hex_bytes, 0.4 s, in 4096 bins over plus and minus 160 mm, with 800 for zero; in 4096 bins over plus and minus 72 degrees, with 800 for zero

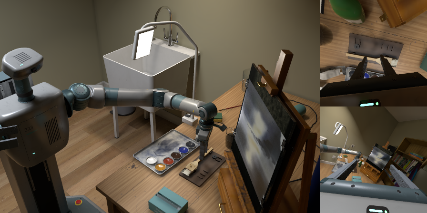R -419 549 697, 91 7 42, 41 -33 -85, 128. L 209 1064 1196, -1 100 0, -36 -1 -93, 49. Base. Camera 1147, 0 54 84, 100 1 0

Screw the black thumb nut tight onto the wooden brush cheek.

8017FF80480080080000098466D7D87F17F7332AC3800800800
